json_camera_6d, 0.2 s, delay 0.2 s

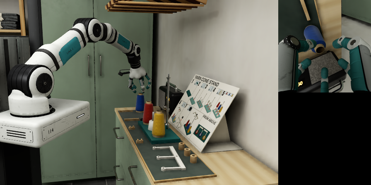R 8 -27 1647, 18 83 53, 79 -44 43, 66, tips 0 -41 146, 39 -13 146, 24 33 146, -24 33 146, -39 -12 146. Base. Camera 463, 1 -98 -20
{"arm": {"position": [0.008, -0.027, 1.647], "rotation": [-0.589, -0.346, 0.730, 0.788, -0.444, 0.425], "gripper": 0.066, "thumb": [0.000, -0.041, 0.146], "index": [0.039, -0.013, 0.146], "middle": [0.024, 0.033, 0.146], "ring": [-0.024, 0.033, 0.146], "little": [-0.039, -0.012, 0.146]}, "base": [0.000, 0.000, 0.000]}

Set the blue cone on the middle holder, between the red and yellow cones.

{"arm": {"position": [0.008, -0.022, 1.647], "rotation": [-0.590, -0.349, 0.728, 0.788, -0.447, 0.424], "gripper": 0.067, "thumb": [0.000, -0.041, 0.146], "index": [0.039, -0.013, 0.146], "middle": [0.024, 0.034, 0.146], "ring": [-0.025, 0.034, 0.146], "little": [-0.039, -0.012, 0.146]}, "base": [0.000, 0.000, 0.000]}
